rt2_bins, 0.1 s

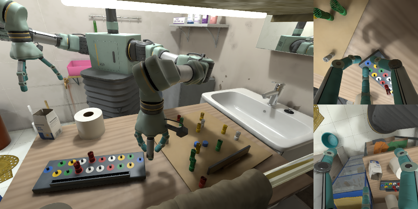R 449 -81 202, 0 0 -100, 0 100 0, 142, tips 0 -82 147, 71 41 147, -71 41 147. L 494 461 77, 0 0 -100, 93 36 0, 25, tips 0 21 146, 18 -11 147, -18 -10 147. Base. Camera 784 590 413, -81 -32 -48, -38 92 3

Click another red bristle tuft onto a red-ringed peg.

0 128 128 128 128 128 128 0 128 128 128 128 128 128 128 128 128 127 139 128 128 128 142 210 128 128 128 128 128 128 128 128 128 128 128 128
